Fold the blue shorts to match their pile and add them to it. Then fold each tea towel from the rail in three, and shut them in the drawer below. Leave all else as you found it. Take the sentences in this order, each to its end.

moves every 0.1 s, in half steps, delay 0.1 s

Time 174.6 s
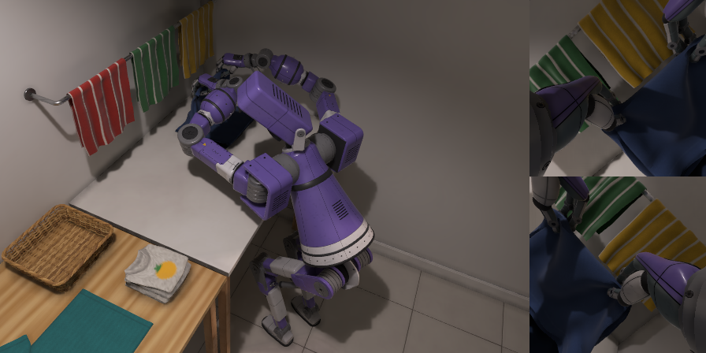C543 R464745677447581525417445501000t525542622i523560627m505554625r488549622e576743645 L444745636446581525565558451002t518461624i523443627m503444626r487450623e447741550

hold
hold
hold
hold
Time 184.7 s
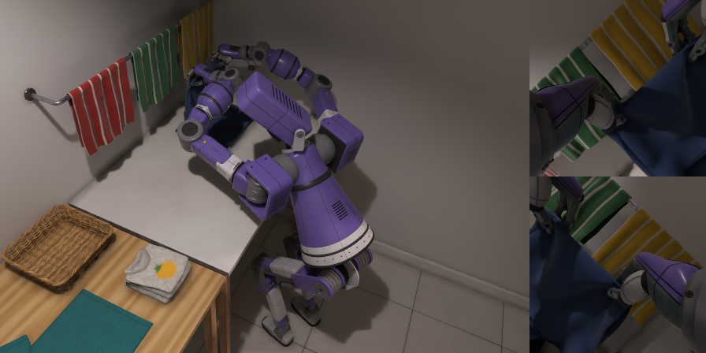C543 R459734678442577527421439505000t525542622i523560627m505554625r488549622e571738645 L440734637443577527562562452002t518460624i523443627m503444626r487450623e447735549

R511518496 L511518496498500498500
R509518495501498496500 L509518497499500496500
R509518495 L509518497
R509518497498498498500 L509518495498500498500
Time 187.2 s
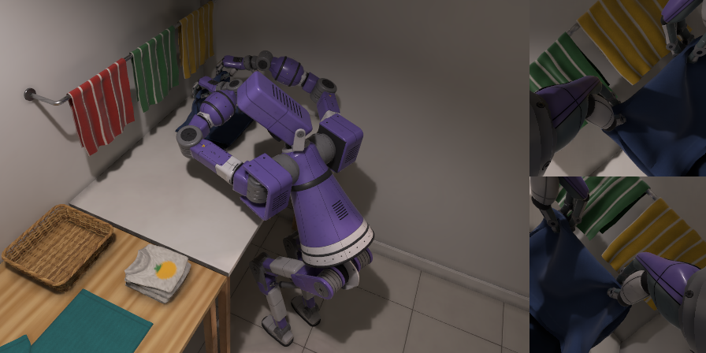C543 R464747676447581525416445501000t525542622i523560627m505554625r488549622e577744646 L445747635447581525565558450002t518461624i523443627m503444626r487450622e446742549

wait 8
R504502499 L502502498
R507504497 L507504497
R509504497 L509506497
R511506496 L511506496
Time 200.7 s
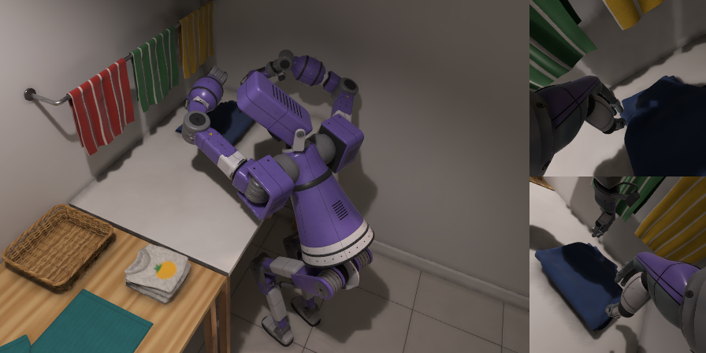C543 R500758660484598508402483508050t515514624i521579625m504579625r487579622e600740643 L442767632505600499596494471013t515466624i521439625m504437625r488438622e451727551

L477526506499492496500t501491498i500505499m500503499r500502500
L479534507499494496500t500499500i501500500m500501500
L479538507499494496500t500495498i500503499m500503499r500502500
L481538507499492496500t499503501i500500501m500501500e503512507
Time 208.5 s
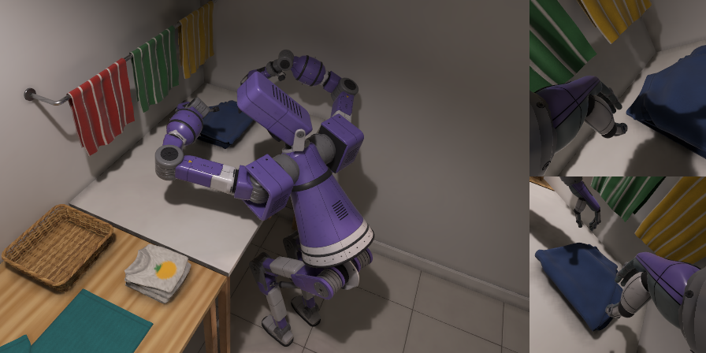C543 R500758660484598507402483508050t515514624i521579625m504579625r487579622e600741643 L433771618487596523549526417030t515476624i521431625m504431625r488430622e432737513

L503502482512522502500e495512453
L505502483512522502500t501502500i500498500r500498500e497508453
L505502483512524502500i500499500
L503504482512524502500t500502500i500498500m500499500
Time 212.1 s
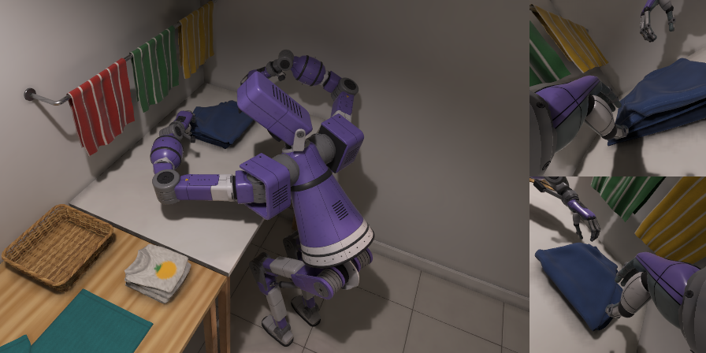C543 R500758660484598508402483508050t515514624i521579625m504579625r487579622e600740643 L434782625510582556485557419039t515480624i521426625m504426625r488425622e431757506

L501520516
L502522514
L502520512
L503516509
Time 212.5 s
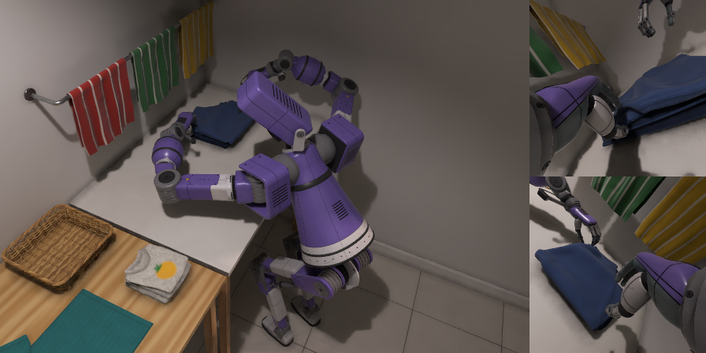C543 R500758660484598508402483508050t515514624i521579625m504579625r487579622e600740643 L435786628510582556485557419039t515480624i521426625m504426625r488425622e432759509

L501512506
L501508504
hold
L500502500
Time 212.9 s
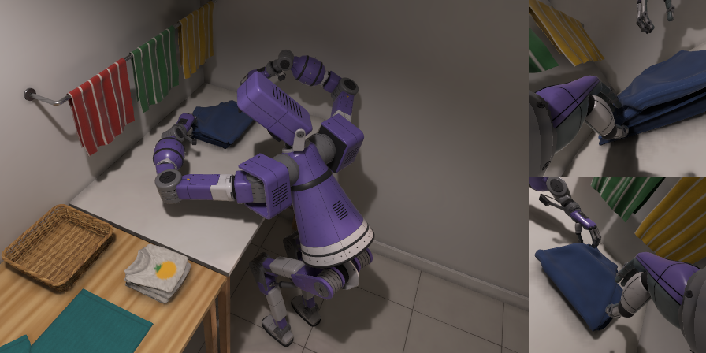C543 R500758660484598508402483508050t515514624i521579625m504579625r487579622e600740643 L435788630510582556485557419039t515480624i521426625m504426625r488425622e432761510

Le498490500
hold
L500500500
hold
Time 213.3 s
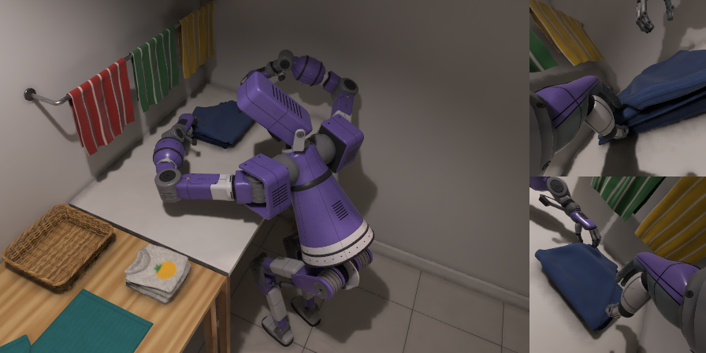C543 R500758660484598508402483508050t515514624i521579625m504579625r487579622e600741643 L435788630510582556485557419039t515480624i521426625m504426625r488425622e432760510

Lt500498500i500502500m500502500r500502500
Lt501495500i500503500m500501500r500506500
Lt500499500i500502500m500501500r500502500
Lt500495500i500503500m500502500r500504500
Lt501489498i500506499m500504500r500503500
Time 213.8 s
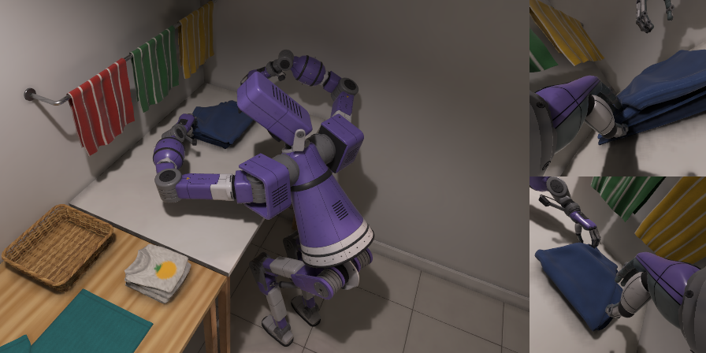C543 R500758660484598508402483508050t515514624i521579625m504579625r487579622e600741643 L435789630510582556485557419034t515477624i521428625m504427625r488429622e432760510

L500500502t500499500i500502500m500503500r500501500
Lt500493498i500505499m500503499r500504500
Lt501482494i500511497m500506498
Lt503470488i500518494m500509497
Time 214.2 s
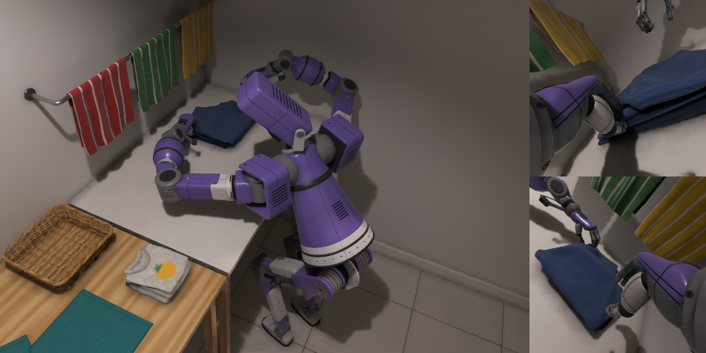C543 R500758660484598508402483508050t515514624i521579625m504579625r487579622e600741643 L435789630510582556485557419016t515466622i521437624m504433624r488434622e432760510

L502500500t503477491i500514496r500503500
Lt502484494i499511497m500506499r500503500
Lt502484493i499514496m500506499r500504500
L500500502t502483492i499516495m500506499r500504500
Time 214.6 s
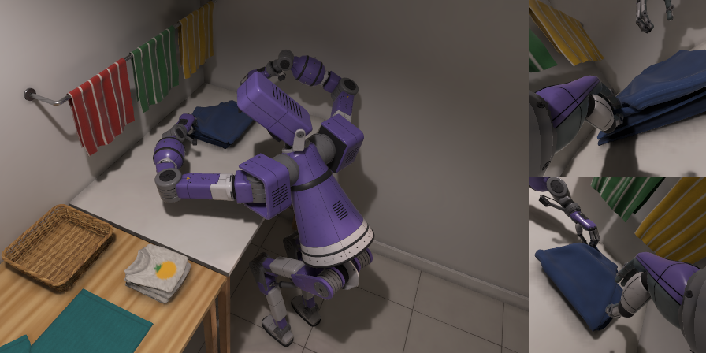C543 R500758660484598508402483508050t515514624i521579625m504579625r487579622e600741643 L435789630510582556485557419001t516455620i521440624m504439623r488438622e432760510

Lt503480490i499518493m501507498r500504500
Lt502481491i499517494m501507498r500504500
Lt503480490i499518493m500507498
L500500500t503478489i499519492m500508497r500503499
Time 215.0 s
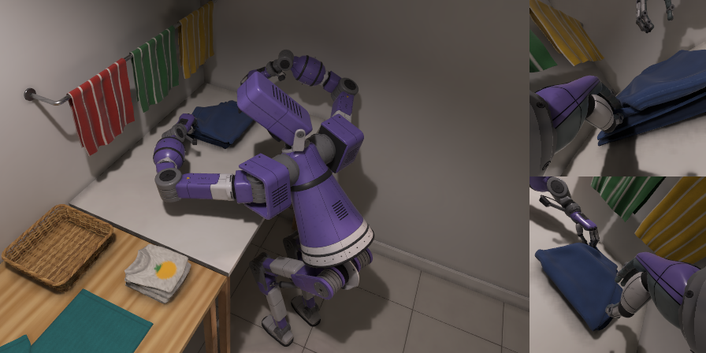C543 R500758660484598508402483508050t515514624i521579625m504579625r487579622e600741643 L435789630510582556485557419000t517456620i522440625m504441624r488443622e432760511

Li498520492m500508497
Lt502477488
Lm501508497r500502500
Lt502476488i497521492m501509497
hold
Lt503476487i499522491m500509496r500501500
Lt504475486i502524490m500509496r500502500
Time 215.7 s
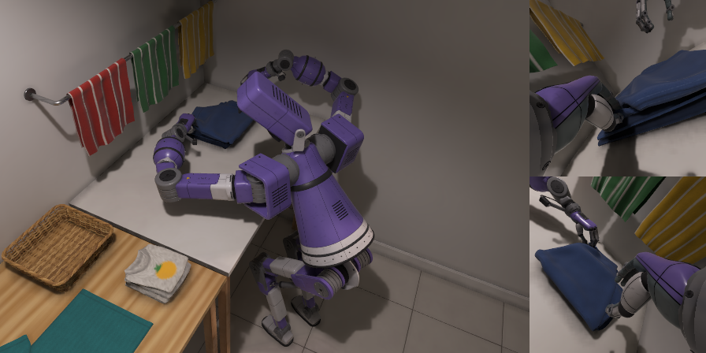C543 R500758660484598508402483508050t515514624i521579625m504579625r487579622e600741643 L435789630510582556485557419000t516455621i518439626m504443624r487445622e432760511

hold
hold
L498496502t504475487
L493492505
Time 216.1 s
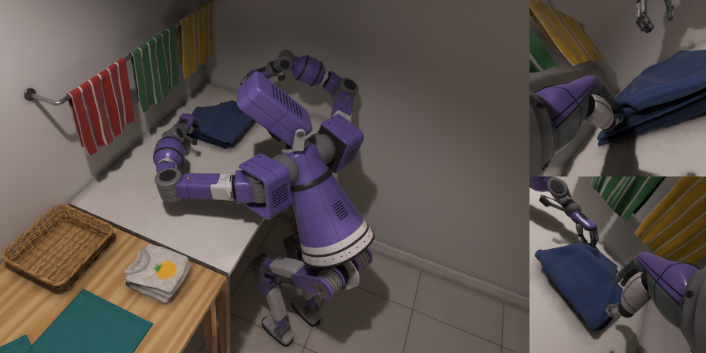C543 R500758660484598508402483508050t515514624i521579625m504579625r487579622e600741643 L435788630510582556485557419000t516455621i516440625m504444624r487447622e432760511

L491490505
L491490505r500501500
L491490505500498500500t504475486
L491492505
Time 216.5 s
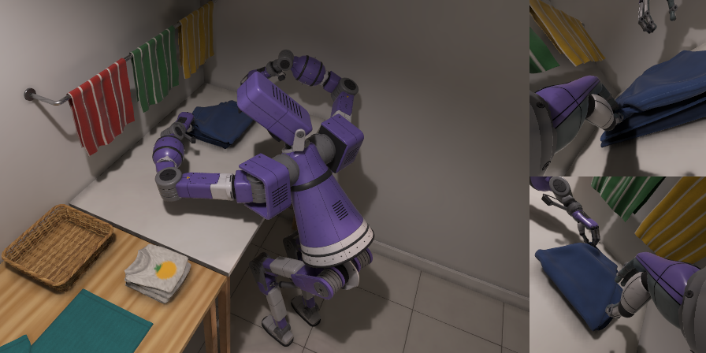C543 R500758660484598508402483508050t515514624i521579625m504579625r487579622e600741643 L434787631510582556485557419000t516455621i516439626m504444624r487447622e432760512

L491494505500502500500
L491498505500504498500
L489502504500506500500
L489502504500506500500
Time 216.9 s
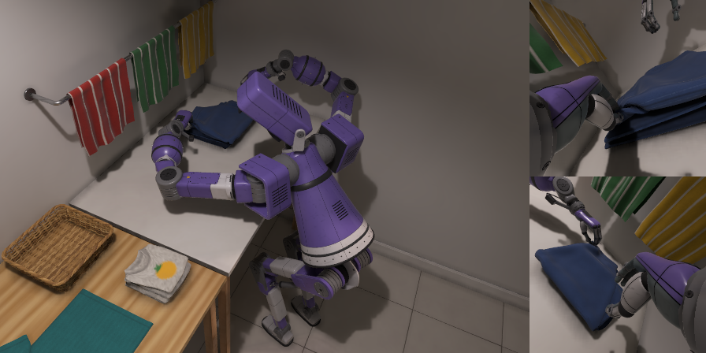C543 R500758660484598508402483508050t515514624i521579625m504579625r487579622e600741643 L432786632512582556484557420000t516455621i516439626m504444624r487448622e432761514

L489500506500504500500
L491500507500504500500
L489502504500506500500
L489500504500506500500
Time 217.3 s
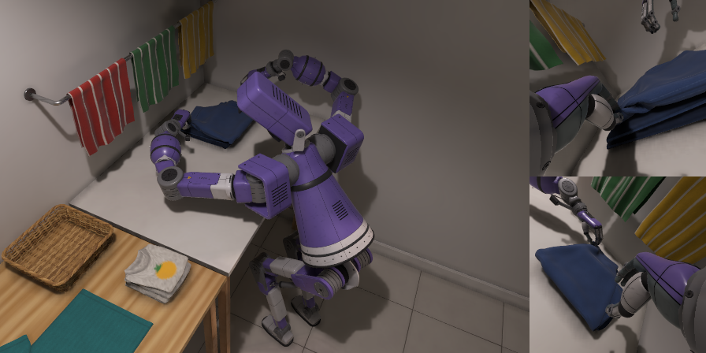C543 R500758660484598508402483508050t515514624i521579625m504579625r487579622e600741643 L430786633513582556481557420000t516455621i516439626m504444624r487448622e433763516

L489502506500504500500
L489502506500504500500
L489502504500506500500
L491500505
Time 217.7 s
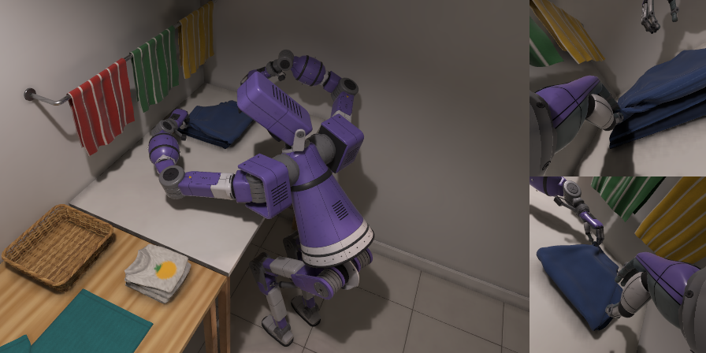C543 R500758660484598508402483508050t515514624i521579625m504579625r487579622e600741643 L428786634516582555478557421000t516455621i516439626m504444624r487448622e434764519

L493500503500502500500
hold
hold
hold
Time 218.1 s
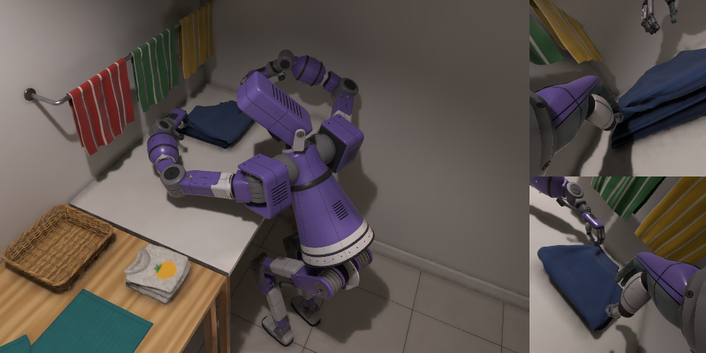C543 R500758660484598508402483508050t515514624i521579625m504579625r487579622e600741643 L427786635517582555476557422000t516455621i516439626m504444624r487448622e435765521

L498502498
L497506495
L497506493
L497506491500500502500
L495506491
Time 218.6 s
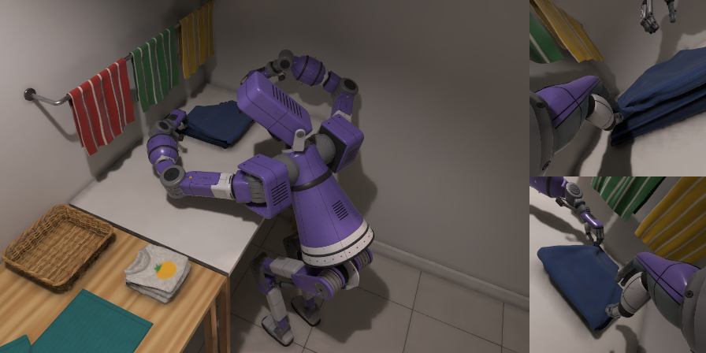C543 R500758660484598508402483508050t515514624i521579625m504579625r487579622e600741643 L426787634517582555476557422000t516455621i516439626m504444624r487448622e435765521

L495508491i504523491
Lt502482492i504520493m501506498r500499500
Lt498499499i501508497m501500500r500494500
Lt495510503i497500499m500496501r500492500
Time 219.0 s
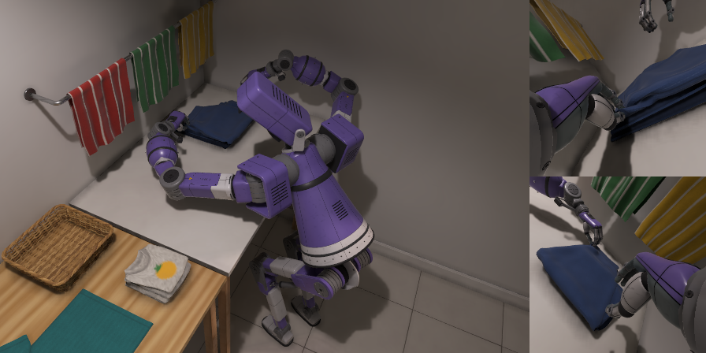C543 R500758660484598508402483508050t515514624i521579625m504579625r487579622e600741643 L426788633516582555476557422000t519455622i524440626m504444624r487447622e434766519

L500500498t496512503i498500499m500495501r500493500
Lt497511503i498499500
Lt498508501i498497500m500497500r500498500
Lt500504500i500496500m500497500r500497500
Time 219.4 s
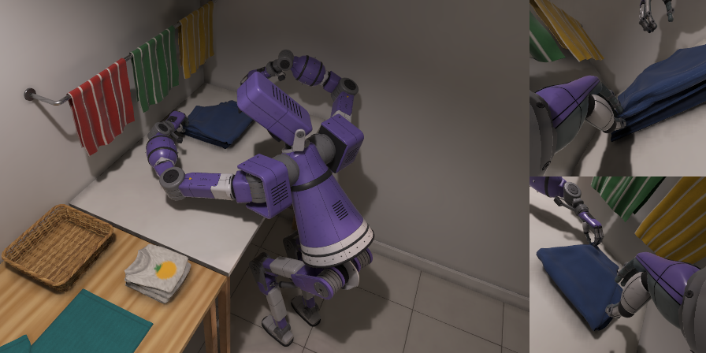C543 R500758659484598508402483508050t515514624i521579625m504579625r487579622e600741643 L426788632516582555476557422015t514469625i520440625m504439625r487439622e434766519

L500498500t500501499
hold
Lt500501500i500498500m500498500r500497500
Lt500502500i500497500m500497500r500496500
Lr500497500
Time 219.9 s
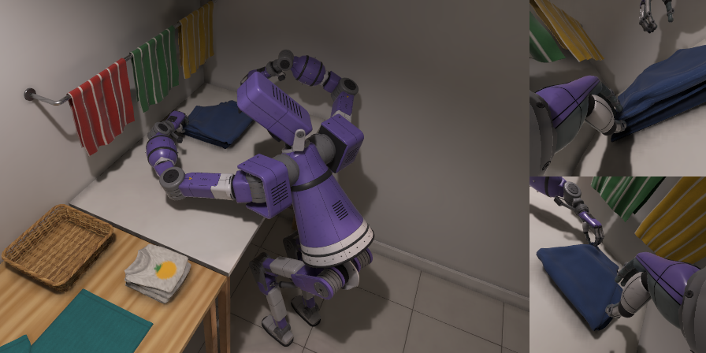C543 R500758660484598508402483508050t515514624i521579625m504579625r487579622e600741643 L426788632516582555476557422020t515471624i521436625m504436625r487435622e434766519

hold
Lt501503500i500498500m500498500r500498500
Lt501504500i500497500m500497500r500497500
hold
hold
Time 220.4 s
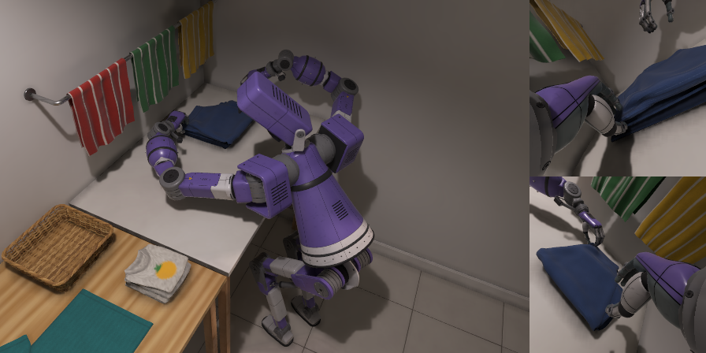C543 R500758660484598508402483508050t515514624i521579625m504579625r487579622e600741643 L426788632516582555476557422027t515474624i521432625m504432625r487431622e434766519

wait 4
L498498498m500499500r500499500
L497494491
L496488487t500501500i500499500m500499500
L496486485m500499500
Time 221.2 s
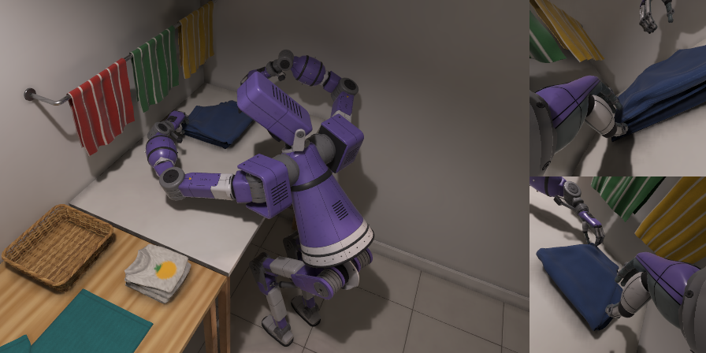C543 R500758660484598508402483508050t515514624i521579625m504579625r487579622e600741643 L425787631516582555476557422031t515476624i521431625m504430625r487429622e434765517

L495486483i500498500m500499500r500499500
L497486483t500501500m500499500
L497486483t500502500m500499500r500499500
L495486483m500499500r500499500
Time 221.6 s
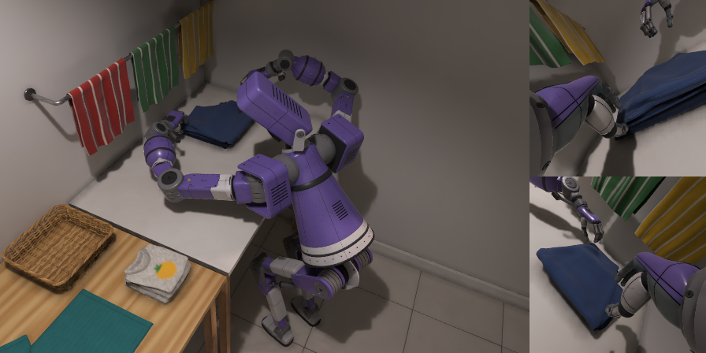C543 R500758660484598508402483508050t515514624i521579625m504579625r487579622e600741643 L425784628516582555476557422033t515477624i521429625m504429625r487428622e433764514

L497486483i500499500m500499500r500499500
L501482478498494500500
L506480473494488501500t500501500i500499500m500499500r500499500e490466458
L511478469494484501500
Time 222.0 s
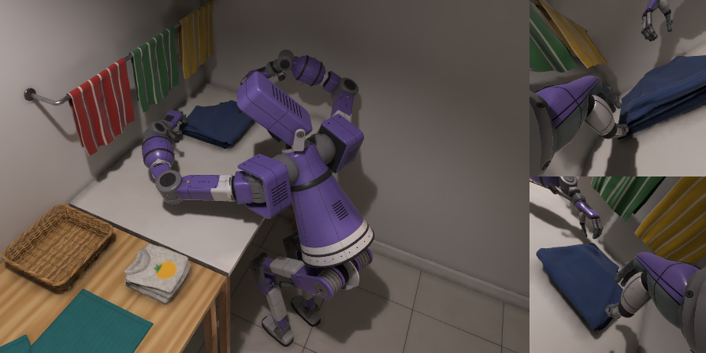C543 R500758660484598507402483508050t515514624i521579625m504579625r487579622e600741643 L424781624515582555477557421035t515478624i521428625m504428626r487427622e432763510

L511478469494484501500t500501500i500499500m500499500r500499500
L511478469494484499500
L511478469494484501500t500501500i500499500m500499500r500499500
L511478467494484501500
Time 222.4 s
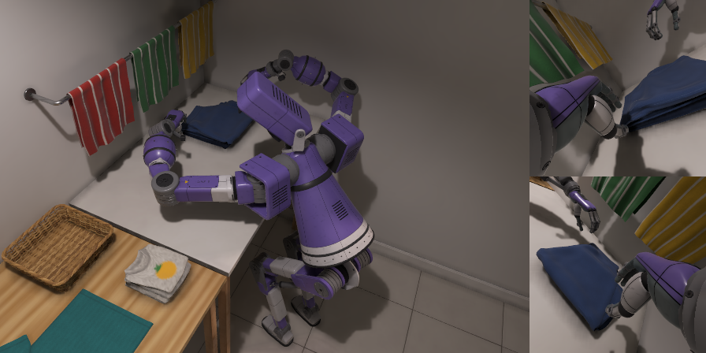C543 R500758660484598507402483508050t515514624i521579625m504579625r487579622e600741643 L426776617508585552488552416037t515479624i521427625m504427626r487426622e431752498

L511476469494484501500t500501500i500499500m500499500r500499500
L511478469492484501500t500501500
L510480473494486501500
L505486483496492499500
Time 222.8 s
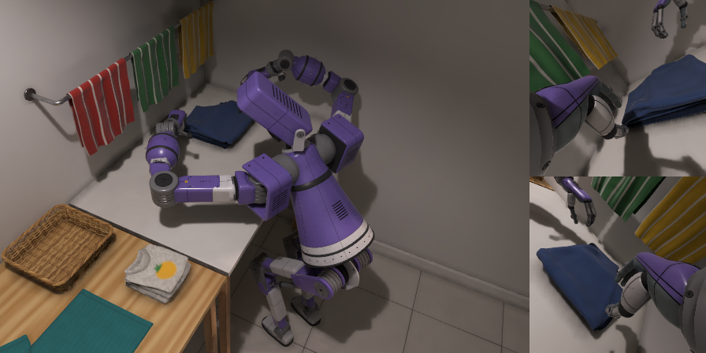C543 R500758660484598507402483508050t515514624i521579625m504579625r487579622e600741643 L428771610500588548497548412039t515480624i521426625m504426626r487425622e431745491

hold
L500500500
hold
B500500501
B498501509
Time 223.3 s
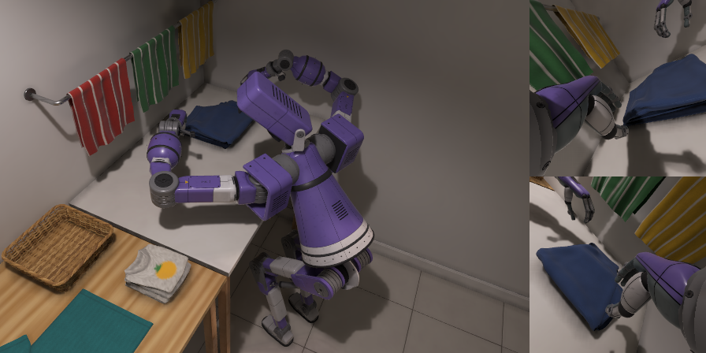C543 R500758660484598508402483508050t515514624i521579625m504579625r487579622e600741643 L429770608500588547500547412039t515480624i521426625m504426626r487425622e432745491

B496502524
B493503541
B490503554
B488504564
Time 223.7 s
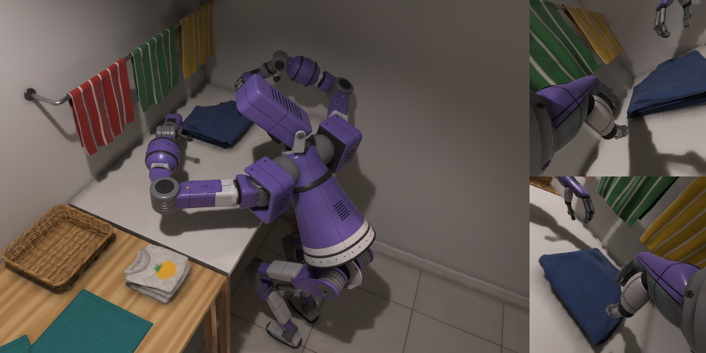C543 R491758654483598506401483501050t515514624i521579625m504579625r487579622e592741644 L424770598497588547505547412039t515480624i521426625m504426626r487425622e434745481

B487504568
B487504568
B488504564
B490504555
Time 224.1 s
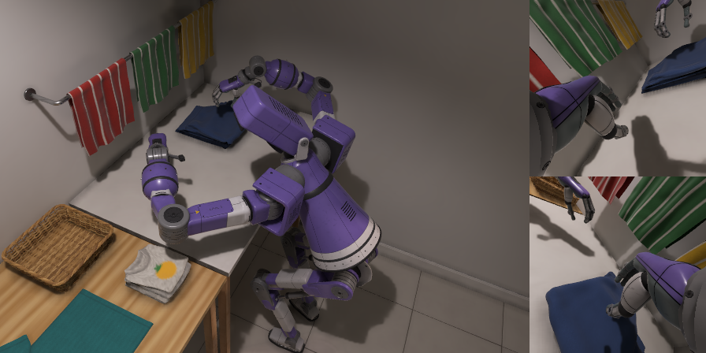C543 R468758632483598503403483482050t515514624i521579625m504579625r487579622e569741642 L413770564488588545523547415039t515480624i521426625m504426626r487425622e446745452

B492503543
B495502528
hold
hold
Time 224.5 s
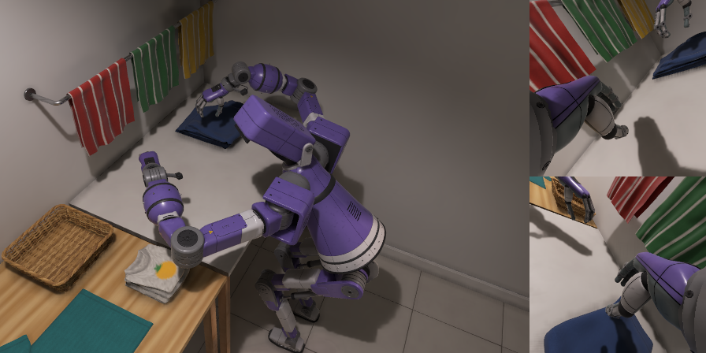C543 R455758615482598501406483469050t515514624i521579625m504579625r487580622e553741639 L410770540482588543534547419039t515480624i521426625m504426626r487425622e458745433

B500500500
R498500498498502502500 L498498498502498498500
R495496493493504503500 L497496493505496497500
R491496493489506504500 L493494491509496493500
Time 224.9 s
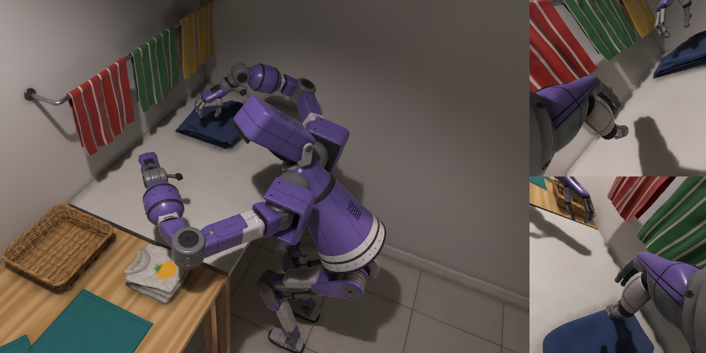C543 R455758615482598500406482470050t515514624i521579625m504579625r487580622e553741639 L409770540482588544535548419039t515480624i521426625m504426626r487425622e458745433

R487496490487508504500 L491492491511494492500t500501500m500499500r500499500
R486496488483510505500 L488490488514492490500
R484492485480512509500 L488488486516490488500i500499500
R484492485478514509500 L486488484516490486500
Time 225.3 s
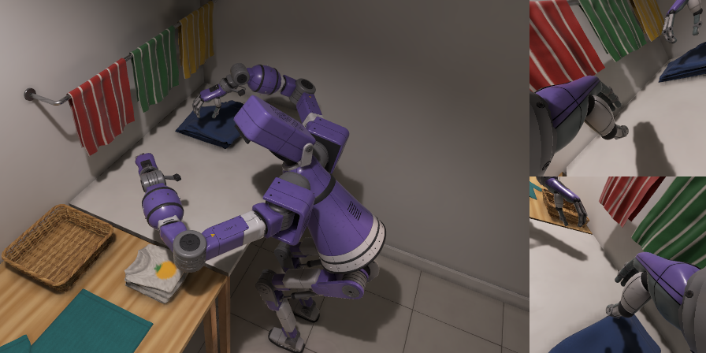C543 R452757612478597490405476478050t515514624i521579625m504579625r487580622e553742639 L407768538485585551542552426041t515481624i521426625m504425626r487425622e460747430

R482494483478514509500 L486488484516490486500
R480494483478514509500 L486488484518488487500
R482492485478514509500 L488488486518488487500
R482492483476514508500 L488488484518490487500
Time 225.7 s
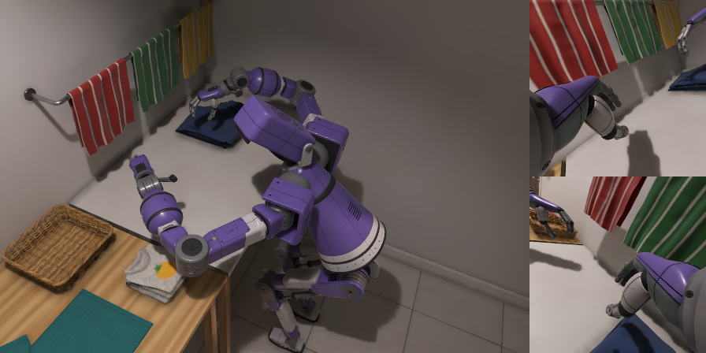C543 R448755609471593480406468491050t515514624i521579625m504579625r487580622e553743639 L405766535488580559552556435041t515481624i521425625m504425626r487424622e461748428

R482494483478514509500 L486488484516490486500t500501500m500499500r500499500
R482494483478514509500 L486488484516490486500
R482494483478514509500 L486488486518490487500i500499500
R482494483478514509500 L488488486518488487500
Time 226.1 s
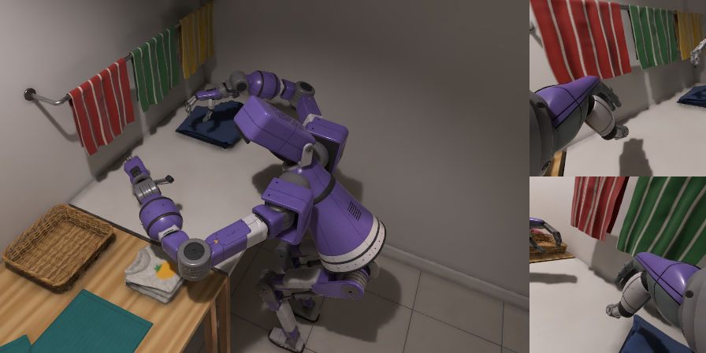C543 R444753604461586467408462509050t515514624i521579625m504579625r487580622e553745639 L402762532492572569564557448042t515482624i521425625m504424626r487424622e464749425

R482494483478514509500e498500500 L488488484516488486500t500501500
R482494483478514511500 L488488484516490486500
R482494483478514511500 L486488484518490487500r500499500
R482496483478514509500 L486488486518490487500
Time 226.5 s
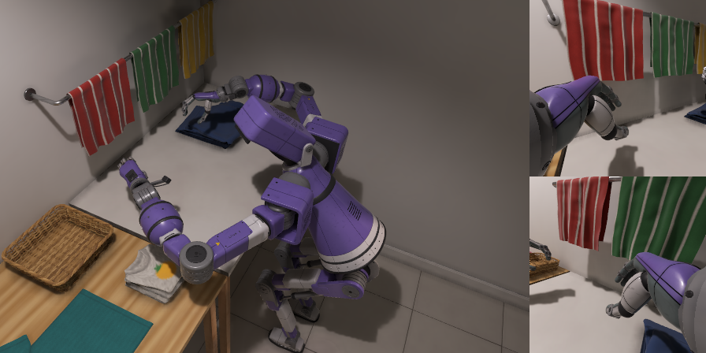C543 R440752601453578459412458523050t515514624i521579625m504579625r487580622e552746639 L400760529493564576572556460043t515482624i521424625m504424626r487424622e465749424

R482494483476514508500 L486488486518488487500i500499500m500499500
R482494483476514508500 L488490484518488487500e507484491
R482494483478514509500 L488488484518490487500t500501500
R483494481478514509500 L488488486516490486500
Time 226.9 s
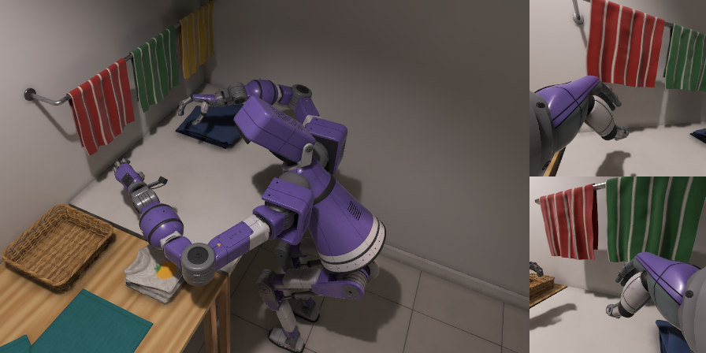C543 R435750596442566452418458540050t515514624i521579625m504579625r487580622e549750638 L397756526492553585581553475044t515483624i521423625m504423626r487423622e467747421

R481496481478514509500e489514494 L488488486516490486500e505506495
R480496483478514509500e479522493 L488488486516488486500e507532495
R483494481478514509500 L488492486516488488500e507532493
R490498488487510504500 L491494491511492494500e505518497
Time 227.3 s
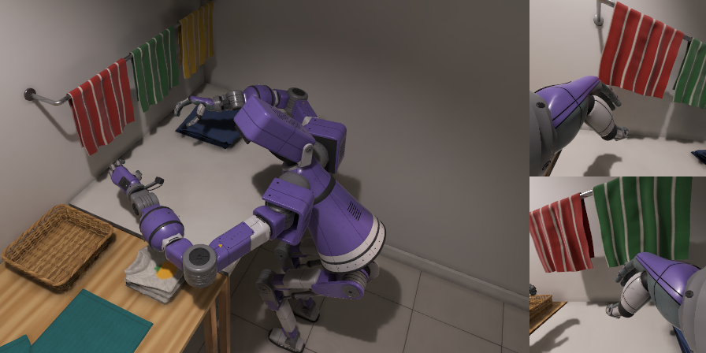C543 R431748592434554449426461555050t515514624i521579625m504579625r487580622e545755637 L394754523490543590588546487045t514483624i521423625m504423626r487423622e468751420

R496500497496504501500
L500500500
hold
hold
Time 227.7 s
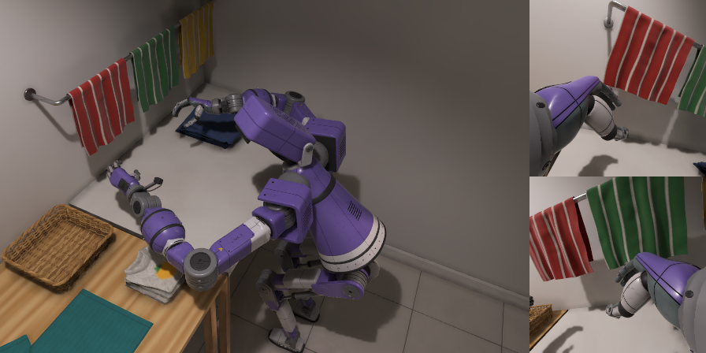C543 R430748591431551448428462558050t515514624i521579625m504579625r487580622e544755637 L393753523489540591589545491045t514483624i521423625m504423626r487423622e468752420

hold
R493496491491506505500 L495494493507496493500m500499500r500499500
R484494483481512507500 L490490488514492488500t501501500i500499500
R481496479476514508500 L488490486518490487500
R481496481478514509500 L488490486518488487500
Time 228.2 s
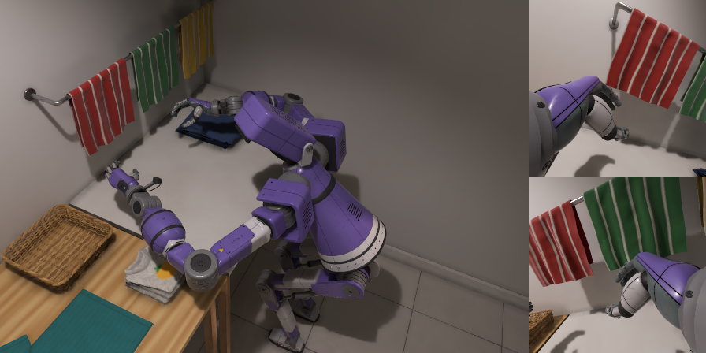C543 R428747589427544448433465565050t515514624i521579625m504579625r487580622e540760635 L392751521488535593591541497046t515484624i521423625m504422626r487422622e469755420

R483494481478514509500 L488488486516488486500
R483494481478514509500 L488488486516488486500r500499500
R481494481478514511500 L488486486518490487500
R481496481478514511500 L488488486518490487500t500501500i500499500
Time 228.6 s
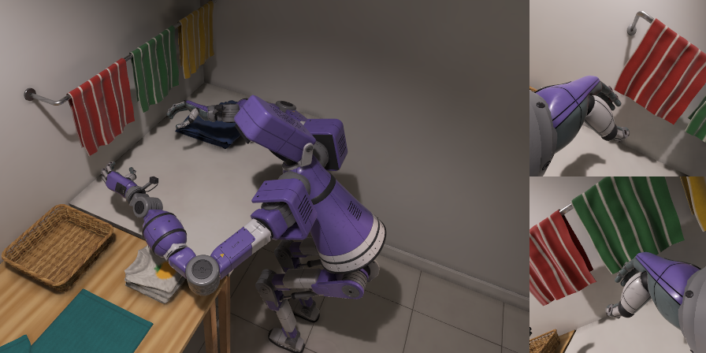C543 R424745586420533449441472575050t515514624i521579625m504579625r487580622e534765632 L390749519483526595594532508047t515484624i521422625m504422626r487422622e469760420

R481496479478514509500 L488488486518488487500
R481494479478514509500e460526469 L488490486518488487500
R481494479478514509500e461524468 L488488486518490487500
R483496479478514509500e461524464 L488488486516490486500m500499499r500499500
